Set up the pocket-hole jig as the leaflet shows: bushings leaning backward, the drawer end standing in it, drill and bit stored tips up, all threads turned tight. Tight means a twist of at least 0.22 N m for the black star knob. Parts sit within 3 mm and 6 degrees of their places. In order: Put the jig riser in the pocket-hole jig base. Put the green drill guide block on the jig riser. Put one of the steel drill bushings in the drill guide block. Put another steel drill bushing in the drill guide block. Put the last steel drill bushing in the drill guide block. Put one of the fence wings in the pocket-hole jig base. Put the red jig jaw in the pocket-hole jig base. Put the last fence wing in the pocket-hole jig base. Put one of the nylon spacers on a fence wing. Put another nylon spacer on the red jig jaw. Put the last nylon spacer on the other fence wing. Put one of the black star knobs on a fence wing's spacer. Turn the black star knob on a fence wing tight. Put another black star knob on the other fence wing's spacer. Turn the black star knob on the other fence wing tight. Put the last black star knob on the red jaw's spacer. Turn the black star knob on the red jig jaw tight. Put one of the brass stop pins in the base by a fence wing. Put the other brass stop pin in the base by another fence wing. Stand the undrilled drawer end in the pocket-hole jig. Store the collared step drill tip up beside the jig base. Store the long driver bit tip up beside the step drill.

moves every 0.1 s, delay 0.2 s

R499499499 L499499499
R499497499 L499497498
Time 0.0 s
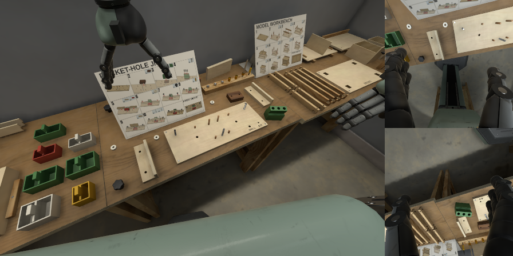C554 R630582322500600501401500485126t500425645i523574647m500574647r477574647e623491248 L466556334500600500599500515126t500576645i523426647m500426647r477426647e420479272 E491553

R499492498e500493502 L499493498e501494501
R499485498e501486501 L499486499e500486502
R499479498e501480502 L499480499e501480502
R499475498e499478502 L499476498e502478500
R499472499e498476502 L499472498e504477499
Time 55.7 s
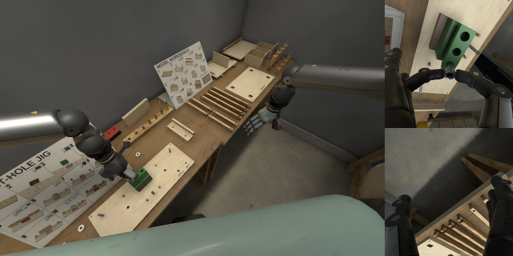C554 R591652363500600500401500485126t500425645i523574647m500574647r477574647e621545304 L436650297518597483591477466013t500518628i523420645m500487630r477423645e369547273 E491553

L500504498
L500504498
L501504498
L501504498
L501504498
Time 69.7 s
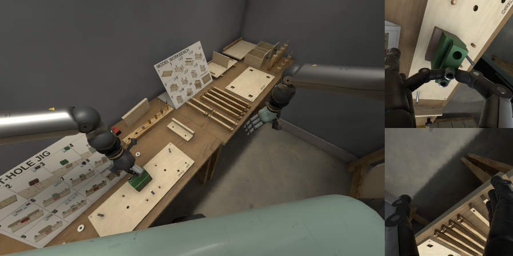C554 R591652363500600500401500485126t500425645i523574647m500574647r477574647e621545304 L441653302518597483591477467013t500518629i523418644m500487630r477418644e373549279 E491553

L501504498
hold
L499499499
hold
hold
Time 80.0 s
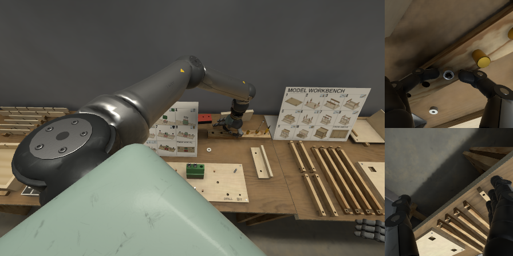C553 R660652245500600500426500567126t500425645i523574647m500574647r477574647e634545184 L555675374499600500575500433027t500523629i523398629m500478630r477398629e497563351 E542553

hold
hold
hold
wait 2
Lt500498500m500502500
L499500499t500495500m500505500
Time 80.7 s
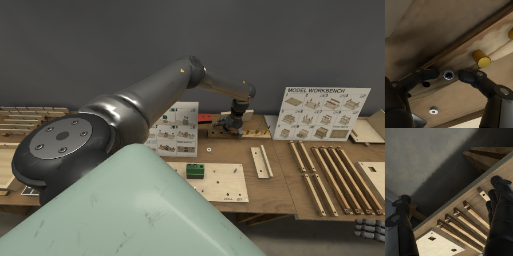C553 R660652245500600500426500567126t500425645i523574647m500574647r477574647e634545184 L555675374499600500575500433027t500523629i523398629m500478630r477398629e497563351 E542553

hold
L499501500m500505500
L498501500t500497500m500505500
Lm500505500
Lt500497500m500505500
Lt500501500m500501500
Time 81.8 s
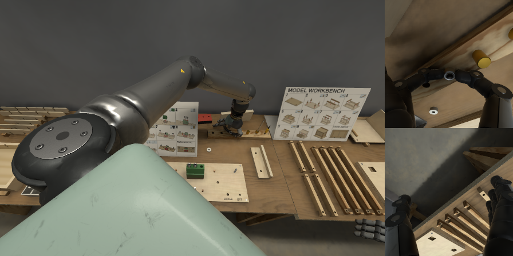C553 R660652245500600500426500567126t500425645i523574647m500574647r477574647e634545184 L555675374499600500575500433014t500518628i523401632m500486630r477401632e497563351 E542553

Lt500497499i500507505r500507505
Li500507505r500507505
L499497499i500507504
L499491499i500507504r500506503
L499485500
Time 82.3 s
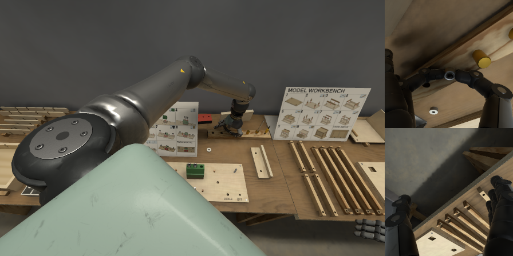C553 R660652245500600500426500567126t500425645i523574647m500574647r477574647e634545184 L555675374499600500575500433014t500518628i523410639m500487630r477410639e497563351 E542553

L498479500i500506503r500504502
L495476494499502500500i500505503r500506503
L486476479497506500500
L477480465495510500500t500496499i500504502r500505502
L472482458494512499500i500502500r500504502
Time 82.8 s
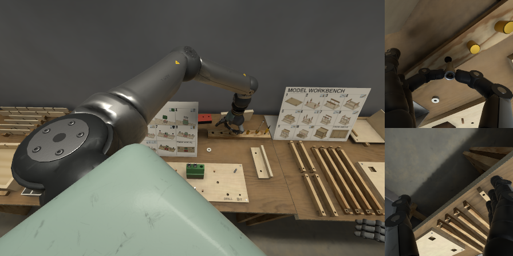C553 R660652245500600500426500567126t500425645i523574647m500574647r477574647e633545184 L554666372500600499573500432014t500518628i523418644m500487630r477417643e494557353 E542553

L472485457494512499500
L471486455493512499500i500501500m500506497
L472486456493512499500
L471486455493512499500
L471486456493512499500
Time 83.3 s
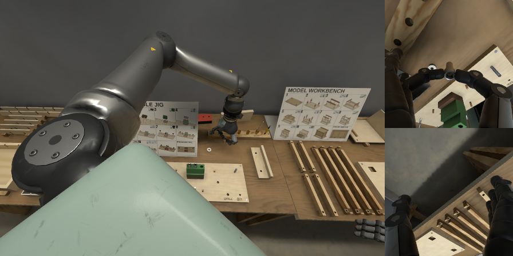C553 R660652245500600500426500567126t500425645i523574647m500574647r477574647e634545184 L540657348500599489556490418013t500517629i523422645m500486630r477422645e477550359 E542553

L470485457493512498500
L468484459493511498500e475494501
L465482465494510498500e472492500
L463483470495508499500e469494500
L467490478e474498499
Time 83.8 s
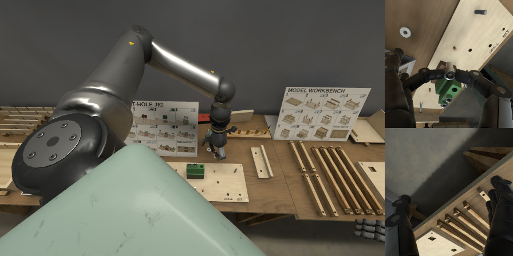C553 R660652245500600500426500567126t500425645i523574647m500574647r477574647e634545184 L524649325500597477536479409013t500517629i523422645m500486630r477422645e462547360 E542553

L475497486499501500500e482501498
L487499494
hold
hold
hold
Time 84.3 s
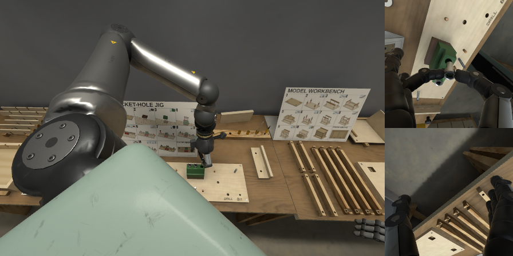C553 R660652245500600500426500567126t500425645i523574647m500574647r477574647e634545185 L512646317500597474531476408013t500517629i523422645m500486630r477422645e450547360 E542553

L499500499
L498502499
L497504499500500501500
L498504499
L498504499
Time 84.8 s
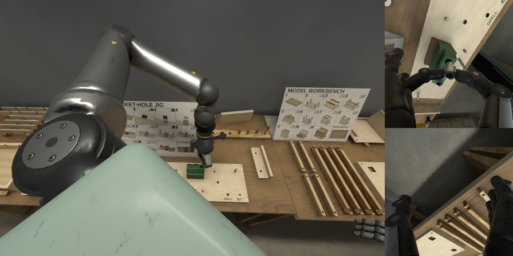C553 R660652245500600500426500567126t500425645i523574647m500574647r477574647e634545185 L511646317499597474531476408013t500517629i523422645m500486630r477422645e449547360 E542553

L498504498500501501500
L498504498
L498504498
L499504498
L499504498
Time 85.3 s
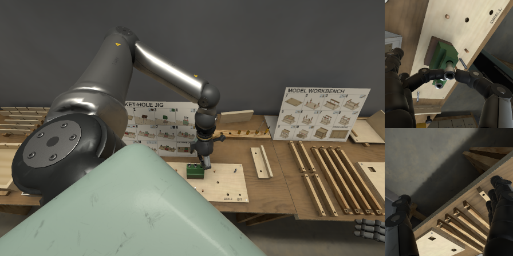C553 R660652245500600500426500567126t500425645i523574647m500574647r477574647e634545185 L511649316497597474531476408013t500517629i523422645m500486630r477422645e451548360 E542553

L499504498
L499504498
L499504498
L499504499
L499504499
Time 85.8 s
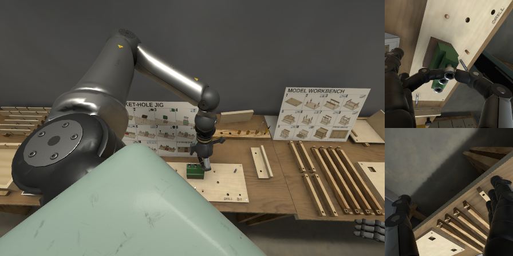C553 R660652245500600500426500567126t500425645i523574647m500574647r477574647e634545185 L511651315497597474531476408013t500517629i523422645m500486630r477422645e452550360 E542553

L499504499
L498504498
L498504498
L499504498
L499504498
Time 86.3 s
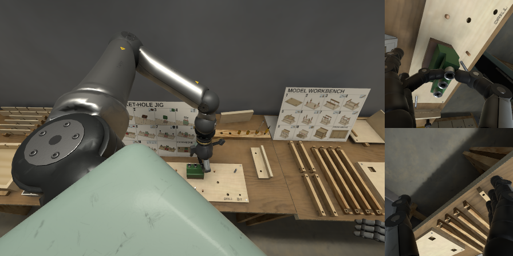C553 R660652245500600500426500567126t500425645i523574647m500574647r477574647e634545185 L511654315497597474531476408013t500517629i523422645m500486630r477422645e453551360 E542553

L499504498
L499499500
hold
hold
hold
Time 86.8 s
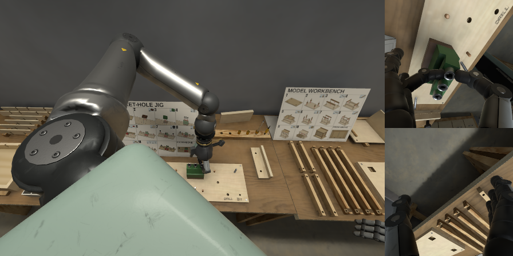C553 R660652245500600500426500567126t500425645i523574647m500574647r477574647e634545185 L511655315497597474531476408013t500517628i523422645m500486630r477422645e453552360 E542553

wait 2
Lt500497499m500505498
Lt500499499m500502499
Lt500501500m500499500
hold
Lt500501500m500499500
Lt500501500m500499500
L499500499t500503500m500497500
Lt500505500m500496499
Lm500495499
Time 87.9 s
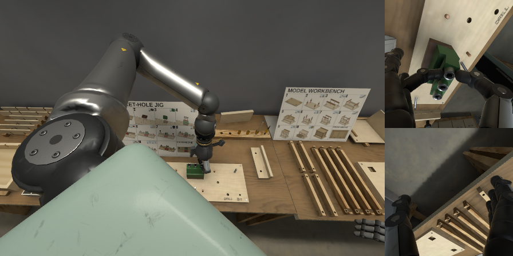C553 R660652245500600500426500567126t500425645i523574647m500574647r477574647e634545185 L511655314497597474531476408017t500519629i523422645m500484630r477422645e453552360 E542553

Lt500504500m500497500
Lt500503500m500499500
hold
Lt500499501i500488494m500500501r500488493
Li500483491r500483490
L499498500i500482489r500483489
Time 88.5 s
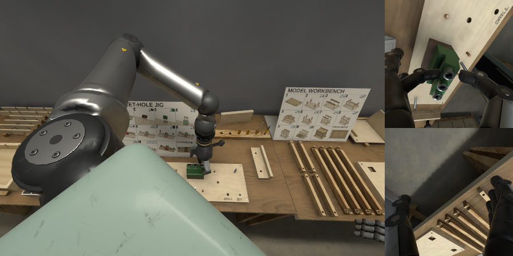C553 R660652245500600500426500567126t500425645i523574647m500574647r477574647e634545185 L511655314497597474531476408026t500524628i523422645m500480630r477422645e453552360 E542553

L499491502i500488491r500487491
L499482504i500492493r500491493
L499478505i500492493
L499478505i500491493r500495496
L499486503
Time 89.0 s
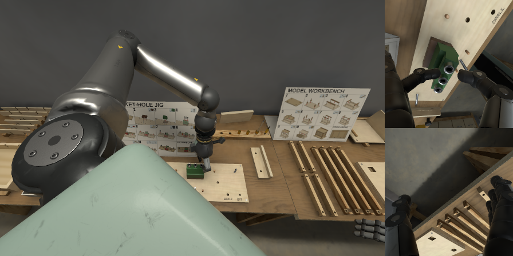C553 R660652245500600500426500567126t500425645i523574647m500574647r477574647e634545185 L511650316497597474531476408025t500523629i523405635m500480631r477402632e452550360 E542553

Li500496496
hold
L499500500
Lm500499500
Lt500505505i500503503m500494505r500503502
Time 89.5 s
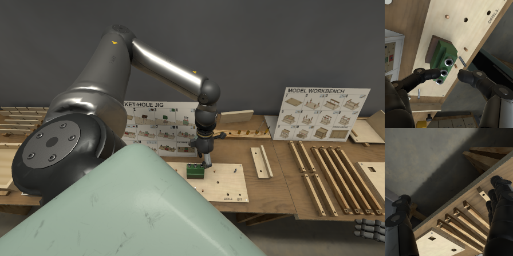C553 R660652245500600500426500567126t500425645i523574647m500574647r477574647e634545185 L511645317497597474531476408025t500523629i523398629m500480631r477398629e450547360 E542553

Lt500520515i500512509m500479514r500511509
Lt500537518i500522515m500460517r500521514
Lt500546512i500525515m500455511r500524515
Lt500537503i500519510m500469503r500520510
Lt500521499r500511505
Lt500510498m500492499
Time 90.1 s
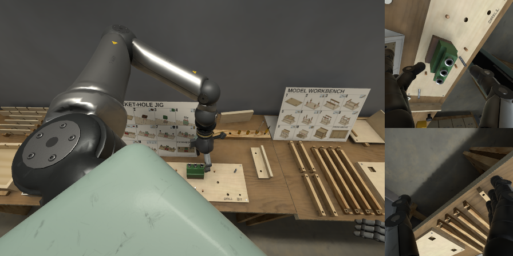C553 R660652245500600500426500567126t500425645i523574647m500574647r477574647e634545185 L511646317497597474531476408090t500552647i523415642m500445648r477415642e450547360 E542553

Lt500505499
L500499499500499500500t500501499i500502500m500501499r500502500
L507496501500496501500t500496499i500506500m500507499r500505500
L516493502502492502500t500492499i500509500m500510499r500509500
L525497503503488503500t500490499i500510500m500510500r500510500
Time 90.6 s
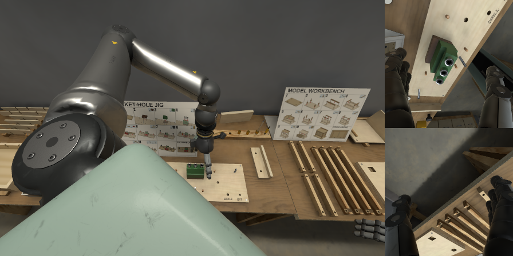C553 R660652245500600500426500567126t500425645i523574647m500574647r477574647e634545185 L511645317497597474531476408126t500575646i523426646m500427647r477426646e450547360 E542553

L531505504503485503500t500490499i500510500m500511500r500511500
L534508505503485502500t500491500i500510500m500511500r500511500
L534508505504485502500t500493500i500511500m500512500r500511500
L534508505504484503500t500493500i500512500m500512500r500511500e538502497
L534508505504484502500t500493500i500512500m500505500r500512500
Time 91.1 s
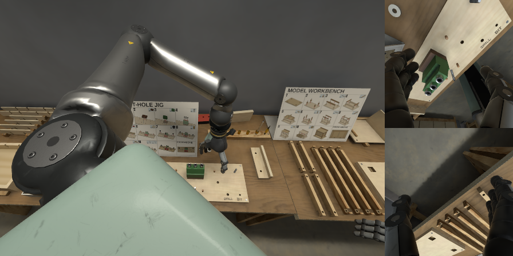C553 R660652245500600500426500567126t500425645i523574647m500574647r477574647e634545185 L525646319498598478552482417101t500562645i523440647m500443647r477441647e464547360 E542553

L534507505504485502500t500493500i500505500m500505500r500510500
L534508505504485502500t500492500i500505500m500504500r500505500
L534508505504485501500t500491500i500504500r500503500
L534508505504484501500t500499500i500501500m500501500r500501500
L533507506504484501500t500498500i500503500m500503500r500504500
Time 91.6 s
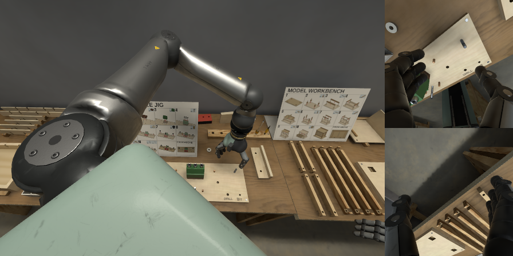C553 R660652245500600500426500567126t500425645i523574647m500574647r477574647e634545185 L545651323498599485575491435082t500553645i523453647m500454647r477456647e483550357 E542553

L534507505503484501500m500501500r500501500
L534508505503484500500t500496499
L534508505504485500500t500497500i500501500m500501500r500500499
L532508505504485500500t500494500i500502500m500503500r500502500
L533508505504484500500t500498500i500501500m500500501r500499500
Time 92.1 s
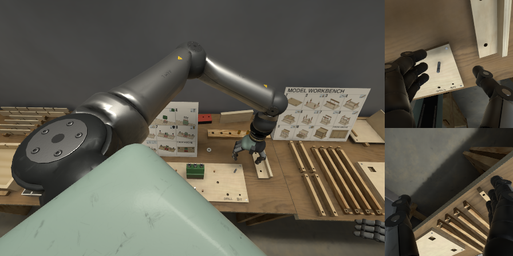C553 R660652245500600500426500567126t500425645i523574647m500574647r477574647e634545184 L564656326499600491592497460075t500549645i523457647m500457647r477458647e500554350 E542553

L534508506504484500500m500501500r500500501
L533508505504485500500t500499500i500499500m500499500r500499500
L527511504503486499500r500499500
L519514503503489499500
L509510502502493499500m500499500
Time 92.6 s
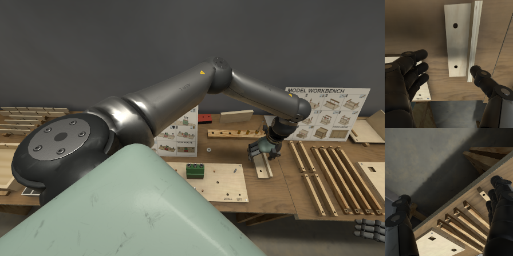C553 R660652245500600500426500567126t500425645i523574647m500574647r477574647e633545184 L583661329499600497599500488070t500546645i523458647m500458647r477458647e517559338 E542553

L502502501
hold
hold
hold
hold
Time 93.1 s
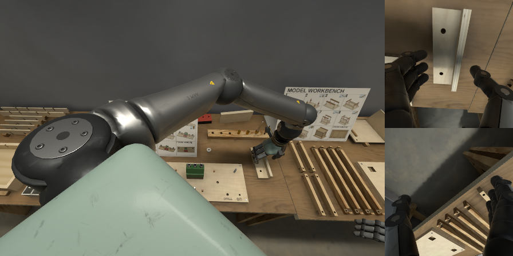C553 R659652245500600500426500567126t500425645i523574647m500574647r477574647e633545185 L589665330501600500600499500070t500545645i523457647m500457647r477457647e521563333 E542553

L497507500500501501500
L495516501
L496521501
L497522500
L498520499
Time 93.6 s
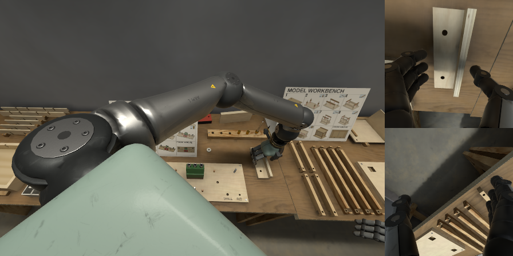C553 R659652245500600500426500567126t500425645i523574647m500574647r477574647e633545185 L588670331499600500600501499070t500545645i523457647m500457647r477457647e522565332 E542553

L498518500
L498510500
hold
hold
hold
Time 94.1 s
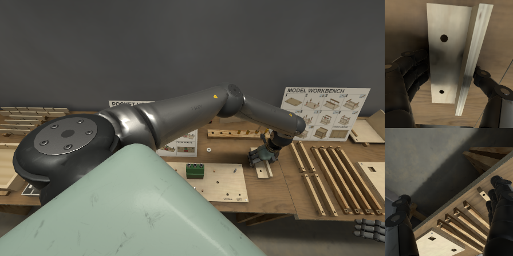C553 R659652245500600500426500567126t500425645i523574647m500574647r477574647e633545185 L588679331499600500600501499070t500545645i523457647m500457647r477457647e523571329 E542553

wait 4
Lt500497500i500504500m500503500r500503500
Lt500495500i500505500m500505500r500505500
hold
Lt500495500i500505500m500505500r500505500
Lt500495500i500505500m500505500r500505500
Lt500495500i500505500m500505500r500505500
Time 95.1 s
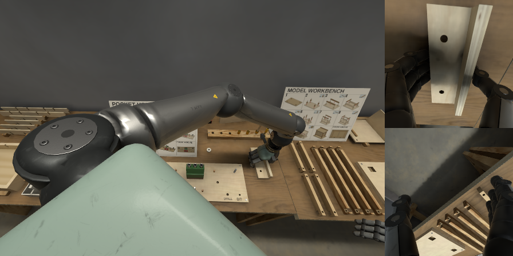C553 R659652245500600500426500567126t500425645i523574647m500574647r477574647e633545185 L588679331500600500600500499063t500541645i523461647m500461647r477461647e523571329 E542553

Lt500495500i500505500m500505500r500505500
Li500502500m500502500r500502500
Lt500487498i500505499m500505499r500505499
Lt500479495i500509498m500509498r500509498
Lt500477494i500511498m500511498r500511498
Lt500476494i500513498m500513498r500513498
Lt500477494
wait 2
L498489500500503500500
L498480500500506500500
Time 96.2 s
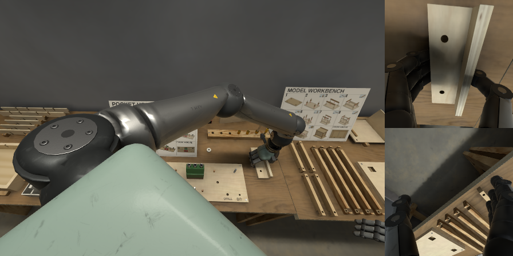C553 R659652245500600500426500567126t500425645i523574647m500574647r477574647e633545185 L588679331500600500600500499054t500537645i523465646m500465647r477465647e523571329 E542553

L497474499500511500500
L494473498500516500500
L489475497500518500500
L483479495500519500500
L478484494500519500500
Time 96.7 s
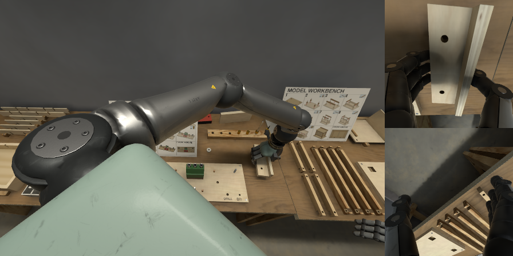C553 R659652245500600500426500567126t500425645i523574647m500574647r477574647e633545185 L587669331499600500599501483054t500537645i523465647m500465647r477465647e521564333 E542553

L476488493500519500500
L475490491499519500500
L475492491499518500500
L475493492500518500500
L474493492500519500500e488488510
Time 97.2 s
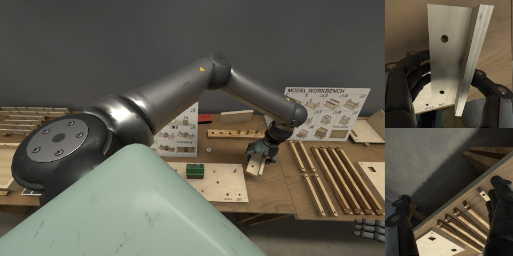C553 R659652245500600500426500567126t500425645i523574647m500574647r477574647e633545184 L577661327500600500586500449054t500537645i523465647m500465647r477465647e513555342 E542553

L474493491500519500500e489486509
L474493491500518500500e487491509
L474493492499518500500e486491508
L474493492499518500500e487490507
L475493492500518500500e487492507
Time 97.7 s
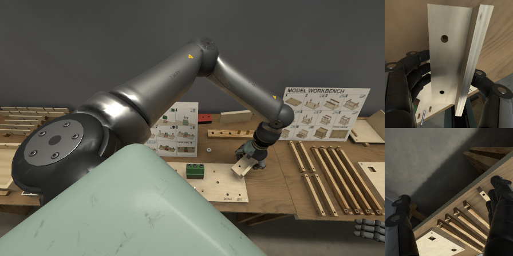C553 R660652245500600500426500567126t500425645i523574647m500574647r477574647e633545185 L563658322500600500563500422054t500537645i523465647m500465647r477465647e505549348 E542553

L475493492500518500500e488491506
L474494491500519500500e487492506
L475493491500519500500
L474497492500518501500
L476502492500518500500
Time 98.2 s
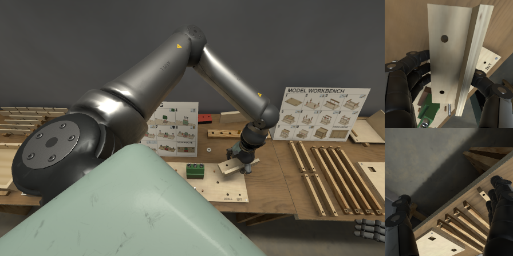C553 R660652245500600500426500567126t500425645i523574647m500574647r477574647e634545185 L550654318500600500531500405054t500537645i523465647m500465647r477465647e497543352 E542553

L484512495500517500500
L493518498500514500500
L498512499499508500500
L498504500
L498499500500500500500
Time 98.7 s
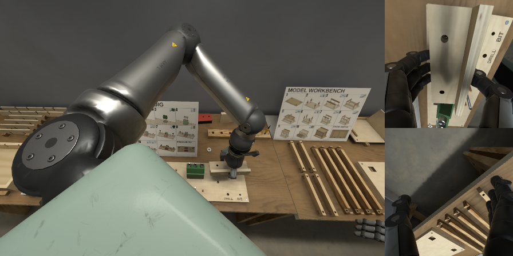C553 R660652245500600500426500567126t500425645i523574647m500574647r477574647e634545184 L541658314500600500499500400054t500537645i523465647m500465647r477465647e494544353 E542553

hold
hold
L499501500
L498503500501500500500
L497504500
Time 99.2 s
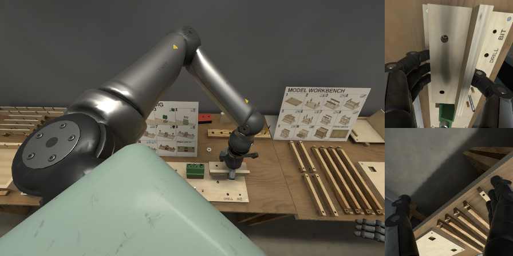C553 R660652245500600500426500567126t500425645i523574647m500574647r477574647e634545184 L540659314500600499497499400054t500537645i523465647m500465647r477465647e494545353 E542553

L497504500501500500500
L497503500
L497503500
L498504500
L499504500
